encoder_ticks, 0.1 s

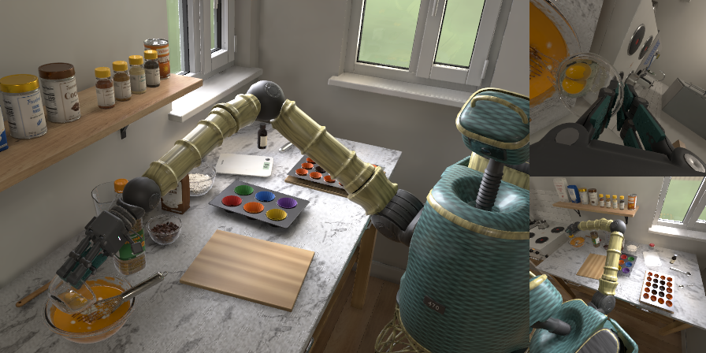R joints 150 47 19 90 126 10 80, 945 -470 212, 88 20 -43, 36 30 88, 10. Torso joints 435. Base. Camera 1221 391 913, -61 -63 -48, -73 68 4
3757,2585,2261,3076,3480,2158,2954,10,435,0,0,2048

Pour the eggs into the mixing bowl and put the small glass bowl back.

3789,2584,2197,3124,3466,2024,2976,0,435,0,0,2048
